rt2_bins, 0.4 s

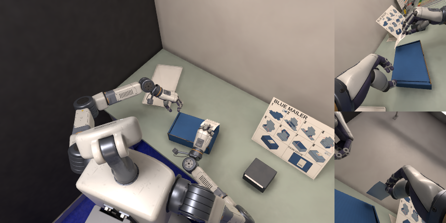R 528 -103 183, 91 -9 -41, 41 -4 91, 0, tips 16 39 124, 23 50 125, 6 50 124, -10 43 56, -22 42 51. L 585 106 171, -8 -16 -98, -41 90 -12, 29, tips 15 -25 124, 23 -69 125, 6 -69 125, -10 -40 66, -22 -40 59. Base. Camera -152 -334 1352, 49 32 -81, 40 -91 -12

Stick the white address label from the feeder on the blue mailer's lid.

0 136 175 121 126 121 137 255 128 128 128 128 128 128 128 128 128 128 128 128 128 128 128 131 106 113 146 117 76 178 128 128 128 128 128 128 128 128 128 128 128 128 128 128 128 128 128 128
